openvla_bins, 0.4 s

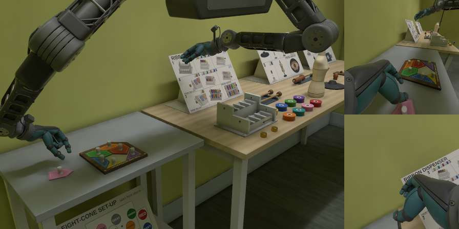R 60 -248 1443, -82 57 6, -19 -36 91, 50, tips 15 14 124, 21 79 125, 4 79 126, -12 80 122. L -363 130 1095, 55 81 23, -20 39 -90, 15, tips 15 -25 124, 15 -68 126, 6 -43 74, -10 -40 66. Base. Camera 580, -2 -93 -37

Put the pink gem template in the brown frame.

128 128 128 128 128 128 132 128 128 128 128 128 128 128 128 128 128 128 128 97 142 111 126 121 127 39 128 128 128 128 128 128 128 128 128 128 128 128 128 128 128
